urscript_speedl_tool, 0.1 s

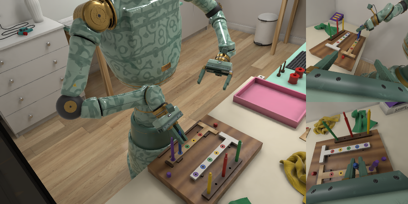R 49 691 627, 52 71 -48, -68 0 -73, 11. L 210 642 909, -48 39 -79, -85 0 52, 110. Base. Camera 1588, -6 62 78, 100 9 0

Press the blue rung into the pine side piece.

speedl(in_tool([-0.015, -0.001, 0.012, 0.00, 0.00, 0.00]), a=5) # right
rq_move(255) # right
speedl(in_tool([0.000, 0.000, 0.000, 0.00, 0.00, 0.00]), a=5) # left
rq_move(0) # left
set_base([0.000, 0.000, 0.00])
